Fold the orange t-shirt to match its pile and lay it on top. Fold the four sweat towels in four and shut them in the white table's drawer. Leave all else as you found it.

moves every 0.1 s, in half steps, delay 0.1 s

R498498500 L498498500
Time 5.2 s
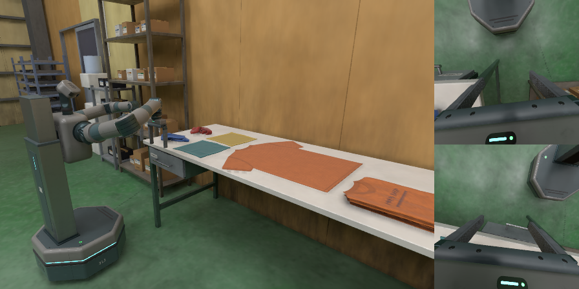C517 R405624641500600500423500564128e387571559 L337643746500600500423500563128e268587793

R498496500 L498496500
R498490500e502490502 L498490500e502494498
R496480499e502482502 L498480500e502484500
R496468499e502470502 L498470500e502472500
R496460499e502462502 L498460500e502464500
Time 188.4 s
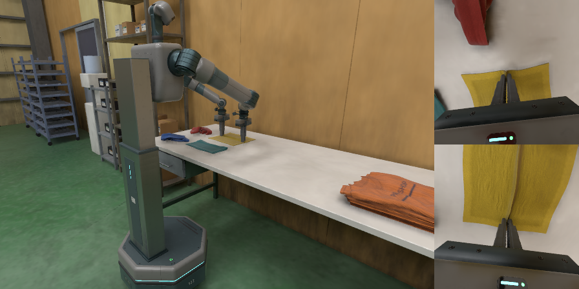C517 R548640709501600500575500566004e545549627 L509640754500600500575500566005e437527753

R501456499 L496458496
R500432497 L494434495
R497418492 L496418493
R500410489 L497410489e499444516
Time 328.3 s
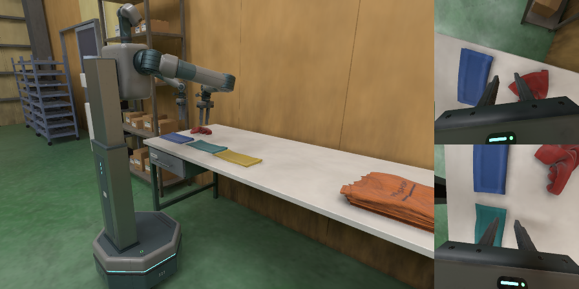C517 R474607714489599502572506569044e512526634 L425611781495600496533505594044e354502788

R507490481507500504500 L486500517504458498500
R507492481507500504500 L486502517504458498500e493498502
R508492480507500504500 L486502517503458500500e490498502
R507492481509500505500 L486502517503458500500
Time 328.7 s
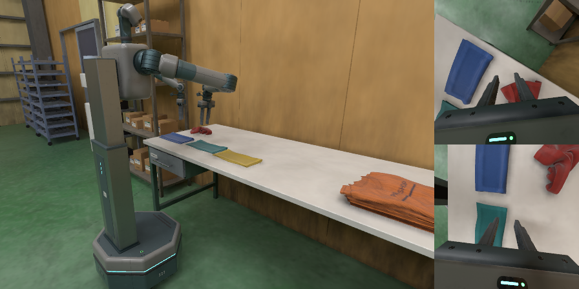C517 R476606711487599507573505569044e515526626 L423612785496600497505503600044e351502789

R507490481509500505500 L486500517503458500500
R508490483507500504500 L486500517503456500500
R507490481507502504500 L485502516503456500500
R507492481507502504500 L485502516503456500500
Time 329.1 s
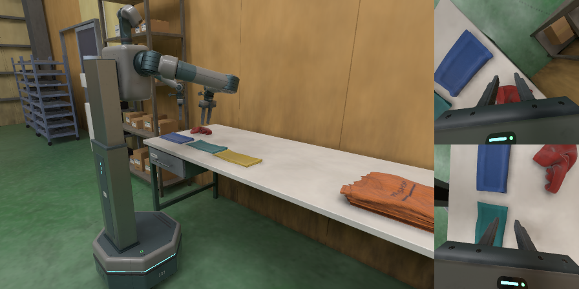C517 R477604708484598511572504569044e516527621 L421612788497600497483502599044e349502789

R507492481507500504500 L488502516503458500500
R508492480507500504500 L488502516503458500500e494498500
R507492481507500504500 L488502516503458500500
R507492481509500505500 L486502517504458498500
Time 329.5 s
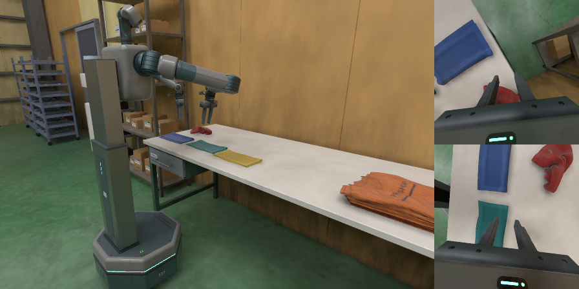C517 R478603706482597515573502569044e517527615 L419613791498600498459501591044e346503790

R507492481507500504500 L486502517503458497500
R507492481507500504500 L484502517501456499500
R507490481507500504503 L485502519501456499503
R507492481507500504500 L486502517503456500500
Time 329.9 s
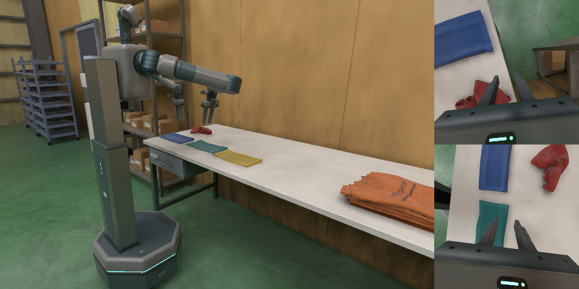C517 R480602703480596520573501569044e518527609 L416613794499600499437500578044e344503790

R508492483509500505500 L488502516503458500500
R507492484 L489500514501464499500
R505494486504500504500 L489500512501470499500e494500500
R501494490 L493500507501482499500e500498500
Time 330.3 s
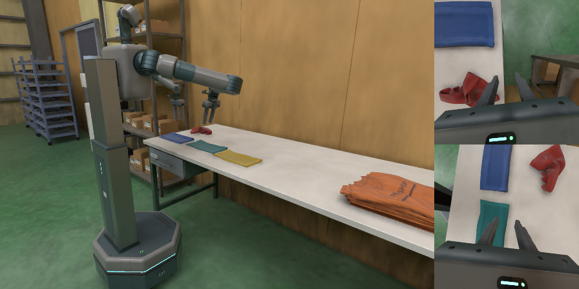C517 R481601700477594524573500569047e519527602 L414614798499600500418500558047e341503790

L496498502
hold
hold
hold
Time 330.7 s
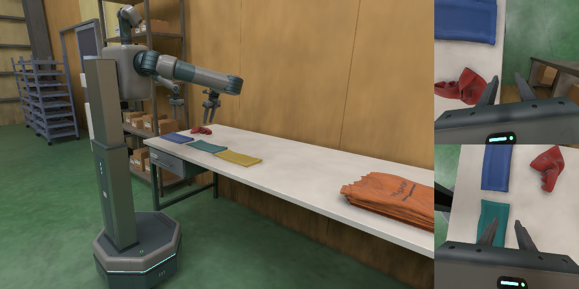C517 R481601699476594525573500569047e519527601 L414614799500600500415500553047e341503790

hold
hold
R499500499
R497500500
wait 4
B506497500
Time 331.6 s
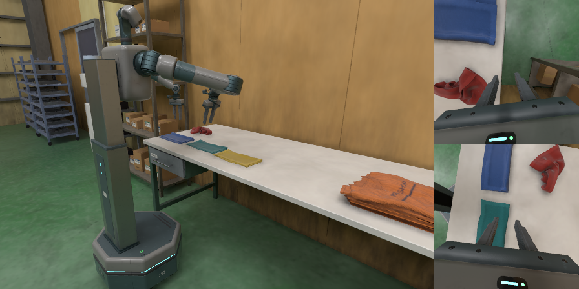C517 R481601699476594525573500569047e519527601 L414614798500600500415500553047e341503790

B516491500
B528484500
R508504500501500501500 B537479500
B544475500
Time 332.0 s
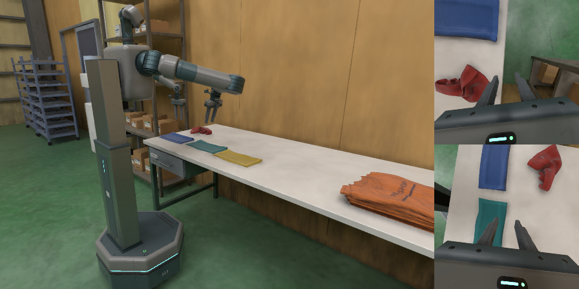C517 R487600701477594525573500569047e526527603 L419614800500600500415500553047e348503792

B547473500
B546474500
B542476500
B535480500
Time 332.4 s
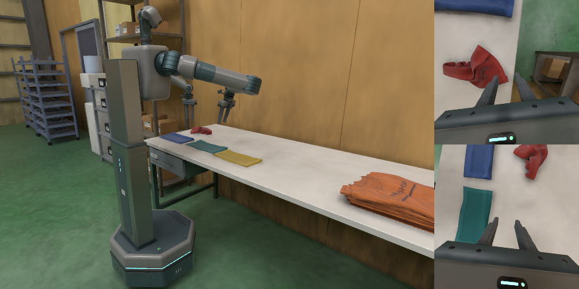C517 R510601706476594525573500569047e547527608 L442615805499600500415499553047e369503797

B526485500
B514492500
hold
hold
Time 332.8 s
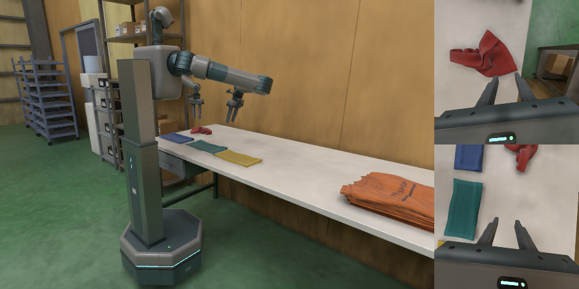C517 R523601709476594525573500569047e560527610 L455614808499600500415499553047e381502800

hold
hold
hold
hold
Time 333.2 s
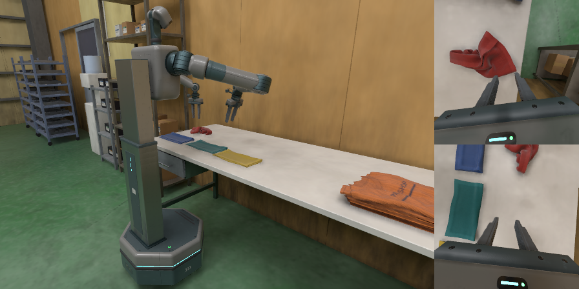C517 R521600709477594525573500569047e560527610 L453614808500600500415500553047e381503800

hold
hold
R497496497
hold
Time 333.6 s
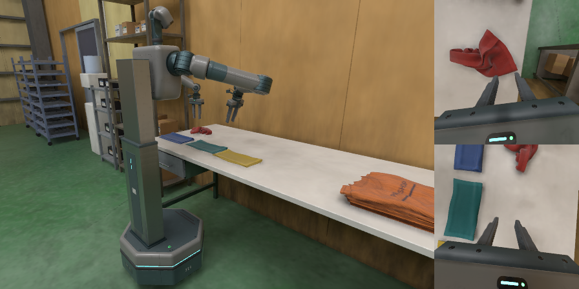C517 R522601709476594525573500569047e560527610 L455614808500600500415500553047e382503800

hold
hold
L495498487500510500500
L492498476500522500500
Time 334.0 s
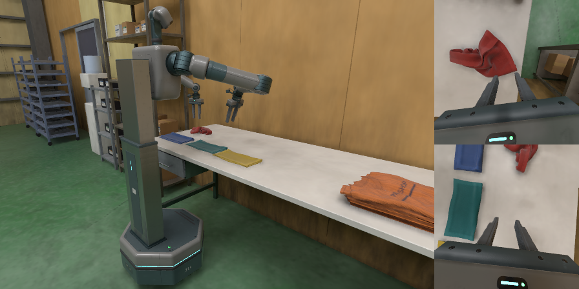C517 R522601709476594525573500569047e560527611 L454614808500600500415500553047e382503800

L486498465499532499500
L486500459497540500500
L485502455497542500500
L486504454497544500500
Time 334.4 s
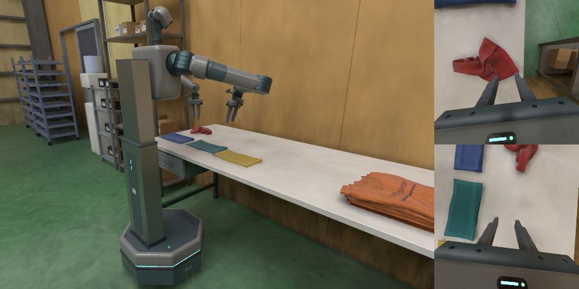C517 R522601709476594525573500569047e560527611 L453614804500600500425500566047e380503800

L484506452497544500500e497500500
L484508452499544499497
L484512452499546499500
L484514452499544499500
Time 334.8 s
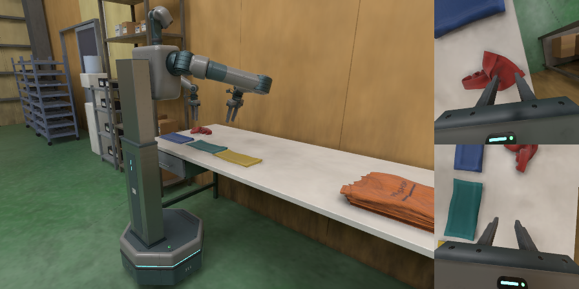C517 R522601709476594525573500569047e560527611 L450616795500600499447501585044e378503800

L484520452497544500500
L486522454497544500500
L486530454499546499500e513516498
L486538454499544499500
